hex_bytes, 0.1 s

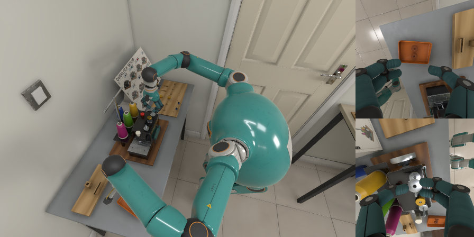R -115 727 705, 0 100 1, 90 1 -43, 19, tips 0 -20 130, 12 16 131, -12 16 130. L -176 748 250, -1 100 0, -87 0 50, 50, tips 0 34 131, 12 -33 132, -12 -33 132. Base. Camera 918, 3 75 66, 100 -4 0

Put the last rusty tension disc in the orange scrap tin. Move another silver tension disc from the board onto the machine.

7FD801836800800800F708008008008008008008008008008008008008008008009B9800800800800800800800800800800800800
